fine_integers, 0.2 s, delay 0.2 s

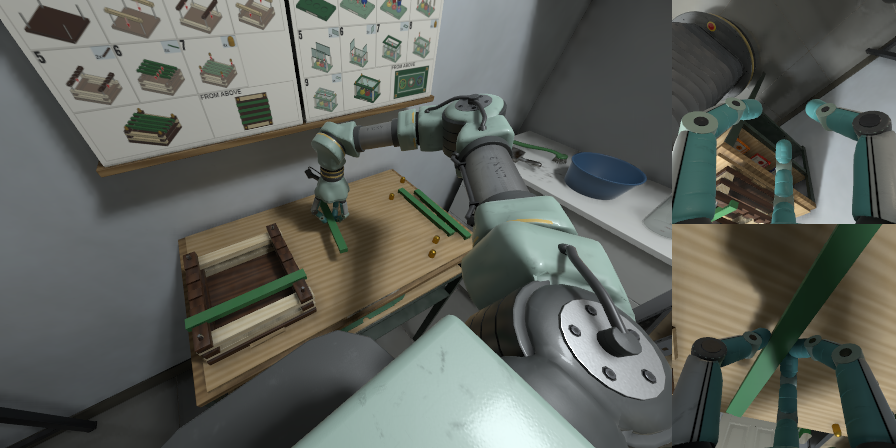R 525 -330 208, 1 1 -100, -28 -96 -1, 15, tips 0 -23 147, 7 10 142, -6 10 142. L 300 402 297, 0 0 -100, 29 96 0, 49, tips 0 33 147, 28 -17 146, -28 -16 147. Base. Head -34 46. Camera 92 -46 714, 57 -40 -72, -57 -82 0
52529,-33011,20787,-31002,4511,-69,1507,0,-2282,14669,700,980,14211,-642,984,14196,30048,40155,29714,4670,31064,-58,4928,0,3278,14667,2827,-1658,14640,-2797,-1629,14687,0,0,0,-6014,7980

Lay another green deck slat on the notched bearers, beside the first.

49592,-23763,26192,-29133,11054,-257,0,0,-775,13973,500,81,13910,-425,85,13898,30032,40201,29695,4670,31065,-57,4916,0,3338,14689,2816,-1684,14695,-2823,-1656,14695,12,4,0,-6001,7971
